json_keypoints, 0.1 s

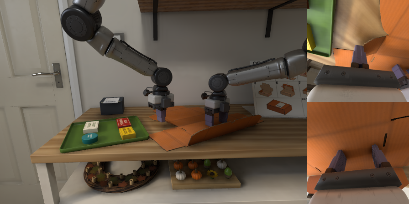R 314 -33 15, 0 0 -100, 45 -89 0, 70. L 288 209 47, -1 2 -100, 46 -89 -2, 0. Base. Camera -381 241 288, 97 0 -25, -1 -100 -3
{"right": {"points": [314.5, -33.1, 134.8, 294.0, 6.9, 14.8, 334.7, -73.5, 14.8]}, "left": {"points": [288.8, 207.3, 166.7, 292.5, 200.4, 46.5, 283.3, 218.2, 46.9]}, "base": [0.0, 0.0, 0.000]}

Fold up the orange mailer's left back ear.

{"right": {"points": [314.2, -34.0, 125.9, 293.7, 6.1, 5.9, 334.7, -74.3, 6.0]}, "left": {"points": [300.2, 184.3, 184.0, 304.6, 175.5, 63.9, 295.5, 193.3, 64.0]}, "base": [0.0, -0.1, 0.000]}
